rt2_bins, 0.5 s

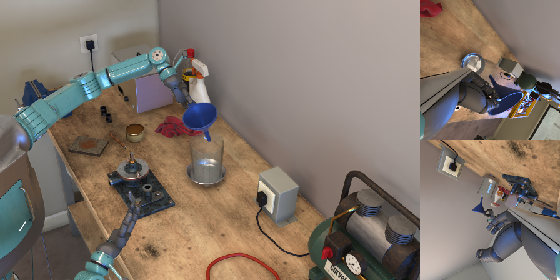R 482 145 222, 22 48 85, -28 86 -42, 50, tips 15 14 124, 21 79 125, 4 79 125. L 429 617 302, 74 -67 8, -25 -16 96, 0, tips 16 -36 125, 24 -48 125, 3 -49 125. Camera 1099 -719 1269, -33 73 -60, 91 42 2

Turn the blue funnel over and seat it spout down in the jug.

0 128 128 128 128 128 128 122 128 128 128 128 128 128 128 128 128 127 145 70 98 167 165 255 128 128 128 128 128 128 128 128 128
